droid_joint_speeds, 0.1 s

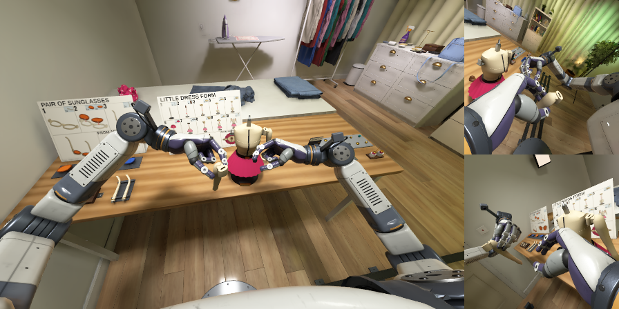R joints 8 44 -3 118 112 -59 18, 426 -139 257, -33 89 -31, 90 39 17, 22, tips 15 28 125, 23 65 126, 7 65 125, -10 40 66, -21 39 60. L joints 54 36 -47 111 119 -68 28, 373 -8 310, -78 -47 -41, -53 85 3, 20, tips 15 -28 124, 24 -63 126, 6 -62 125, -10 -43 56, -22 -42 51. Torso joints 640. Base. Head -8 46. Camera 129 -12 613, 69 -10 -72, -14 -99 0

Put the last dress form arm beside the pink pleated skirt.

[-0.65, 0.31, 0.66, 0.24, -0.19, 0.31, 0.27, 0.77, 0.000, 0.000, 0.000, 0.000, 0.000, 0.000, 0.000, 0.000, 0.000, 0.000, 0.000, 0.000, 0.000, 0.000, 0.000, 0.04, 0.07, -0.05, -0.20, -0.33, 0.42, 0.19, 0.95, 0.000, 0.000, 0.000, 0.000, 0.000, 0.000, 0.000, 0.000, 0.000, 0.000, 0.000, 0.000, 0.000, 0.000, 0.000, -0.002, 0.000, 0.000, 0.00, 0.00, 0.00]
